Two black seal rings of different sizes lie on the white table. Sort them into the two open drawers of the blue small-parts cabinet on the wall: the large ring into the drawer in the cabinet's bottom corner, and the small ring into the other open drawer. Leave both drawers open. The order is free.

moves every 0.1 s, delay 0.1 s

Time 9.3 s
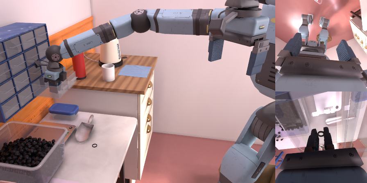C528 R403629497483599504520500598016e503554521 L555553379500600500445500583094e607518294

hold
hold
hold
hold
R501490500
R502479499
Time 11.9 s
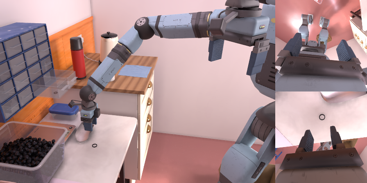C528 R442675489497600501520500598046e508564530 L555553379500600500445500583094e607518294

R504531500
R503520500500500499500
R501509500
hold
R500500499
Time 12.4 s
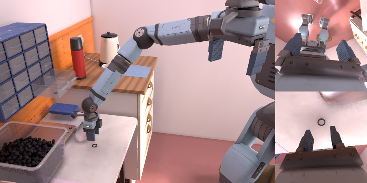C528 R444690489500600500520500598046e507574523 L555553379500600500445500583094e607518294

hold
R500501500
R500507500
R501514500
R501521500
R500525501
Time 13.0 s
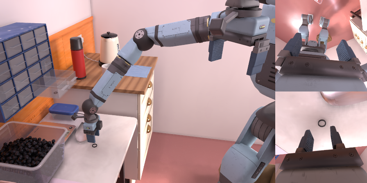C528 R444693489500600500520500598046e507576521 L555553379500600500445500583094e607518294

R500523500
R500517500
R500511500
R500507500
R500504500
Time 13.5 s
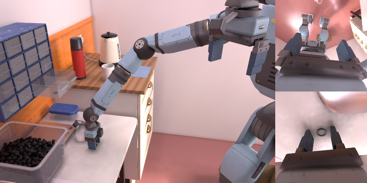C528 R444704489500600500520500598046e507585516 L555553379500600500445500583094e607518294

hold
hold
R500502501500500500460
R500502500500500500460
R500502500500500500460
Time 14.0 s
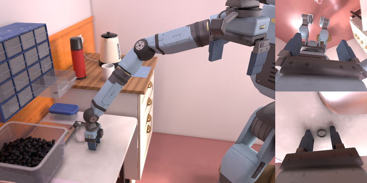C528 R444704489500600500520500598034e507585515 L555553379500600500445500583094e607518294

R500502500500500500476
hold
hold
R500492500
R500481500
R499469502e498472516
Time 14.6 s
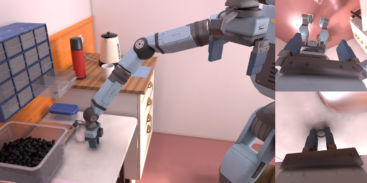C528 R444703489500600500520500598023e507584516 L555553379500600500445500583094e607518294

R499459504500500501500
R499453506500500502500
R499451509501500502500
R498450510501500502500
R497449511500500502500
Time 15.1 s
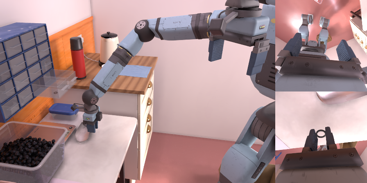C528 R443678492496600501520500598024e508567529 L555553379500600500445500583094e607518294

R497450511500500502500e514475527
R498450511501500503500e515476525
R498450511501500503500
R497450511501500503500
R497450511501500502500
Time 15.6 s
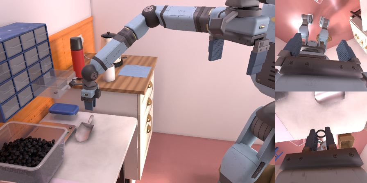C528 R442652498491600501520500598023e516554545 L555552379500600500445500583094e606518294

R495450511501500502500
R492451513501500503500
R488453515500500503500
R481456517500500502500
R474461520501500502500
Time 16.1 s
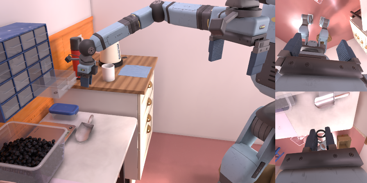C528 R438625505486599502520500598023e525549555 L555553379500600500445500583094e606518294

R467469521501500502500
R462477522e486493484
R462486520e482492479
R465493518501500501500
R473498513
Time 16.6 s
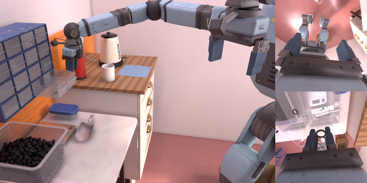C528 R418609517484599503520500598023e520546549 L555553379500600500445500583094e607518294

R482500509
R491501505
hold
hold
hold
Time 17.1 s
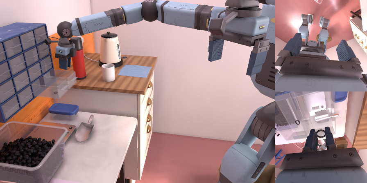C528 R411609520483598504520500598023e515546542 L555553379500600500445500583094e607518294

R497507500
R494515501
R494522501
R495526501
R496527501
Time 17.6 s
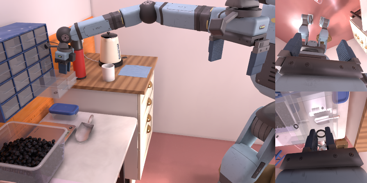C528 R410614520483599504520500598023e513548540 L555553379500600500445500583094e607518294

R497526501
R498522500
R499517500
R500512500
R500508500500500500510
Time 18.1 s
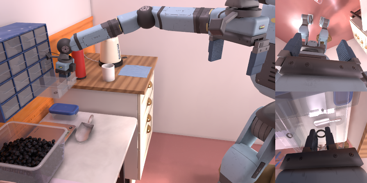C528 R408628521483599504520500598023e510553536 L555553379500600500445500583094e607518294

R500504500500500500509
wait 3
R500500500
hold
hold
R501491500
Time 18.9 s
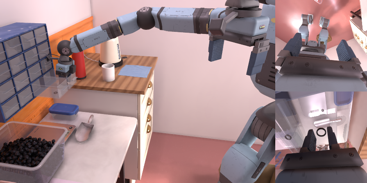C528 R408630521483598504520500598032e510554535 L555553379500600500445500583094e607518294

R501481500
R503471500
R504463499e508484510
R507458498e511483514
R513458497500500500520e514486519
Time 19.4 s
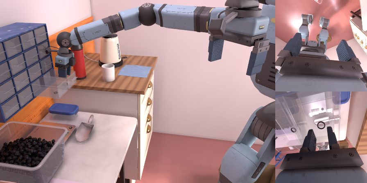C528 R409618521483598504520500598032e512549539 L555553379500600500445500583094e607518294

R528470495e523491529
R540484492500500500540
R541493492500500500540
R536496492500500499540
R527497493
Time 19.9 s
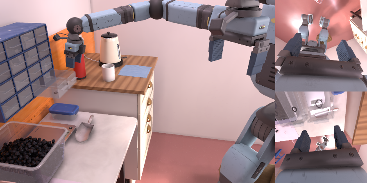C528 R425603517482598504520500598072e524546554 L555553379500600500445500583094e607518294

R518498495
R509500498
hold
hold
hold
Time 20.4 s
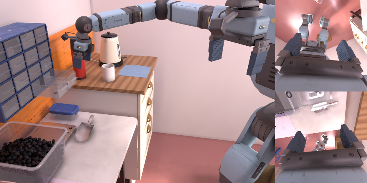C528 R434602516483598504520500598093e530547560 L555553379500600500445500583094e607518294

R500500500
hold
hold
hold
hold
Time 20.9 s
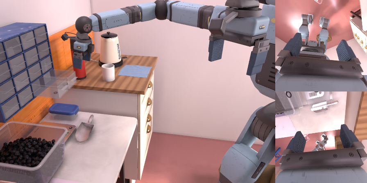C528 R434602516483598504520500598093e530547559 L555553379500600500445500583094e607518294

hold
hold
hold
hold
hold
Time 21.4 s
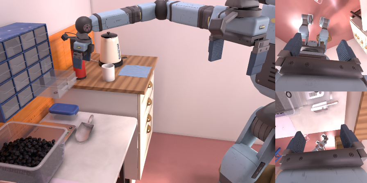C528 R434602516483598504520500598093e530547559 L555553379500600500445500583094e607518294

done
